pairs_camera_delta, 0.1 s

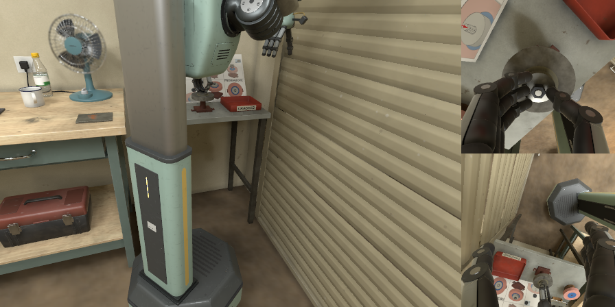R 197 -405 1033, -7 89 45, -69 29 -67, 126, tips 0 -75 145, 23 74 147, 0 74 147, -23 74 147. L -151 -352 1421, -6 88 47, 82 32 -48, 23, tips 0 21 144, 23 -17 145, 0 -20 146, -23 -15 145. Base. Camera 1326, 6 -88 -46

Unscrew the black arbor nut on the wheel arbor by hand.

R: position x=+0 y=+0 z=+0 rotation rx=+0.0 ry=+0.0 rz=+0.0 ring ring_x=+0 ring_y=+0 ring_z=+0 | L: position x=+0 y=+0 z=+0 rotation rx=-1.6 ry=+19.0 rz=+10.1 grip=-3 thumb thumb_x=+0 thumb_y=-2 thumb_z=+1 index index_x=+0 index_y=+0 index_z=+1 middle middle_x=+0 middle_y=+2 middle_z=+0 ring ring_x=+0 ring_y=+1 ring_z=+1 | base forward=+0 left=+0 turn_left=+0.0
